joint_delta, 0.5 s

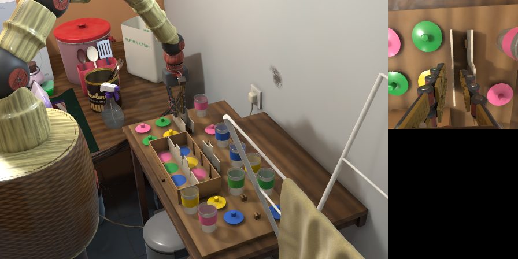R joints -41 52 29 64 0 35 -57, 545 448 106, 0 0 -100, 99 14 0, 22. Torso joints 418. Base. Camera 253 -1132 1085, 18 81 -56, 97 -25 -5

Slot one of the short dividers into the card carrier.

R500499501501500499500479 B500500500
